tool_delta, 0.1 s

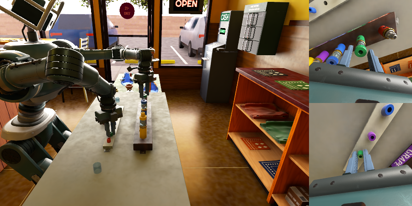R -194 478 753, 0 100 0, 74 0 68, 15. L -49 369 969, 0 100 0, 57 0 82, 40. Base. Camera 506, 1 40 92, 100 -2 0

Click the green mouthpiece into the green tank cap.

R500500499500500500485 L500500499500500500500 B500500500
